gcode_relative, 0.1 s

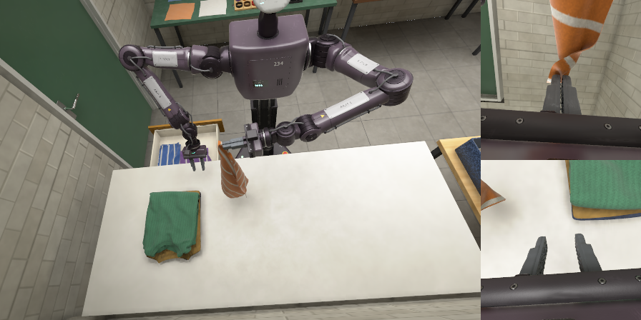R 350 -370 984, 50 0 -87, 0 -100 0, 37. L 440 -178 1339, 9 -99 -7, 99 10 -3, 2. Base. Camera 844 -85 2014, -45 -6 -89, 3 100 -9

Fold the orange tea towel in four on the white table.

T2 G91 G1 X0.0 Y0.0 Z0.0 A0.0 B0.0 C0.0 S0.0
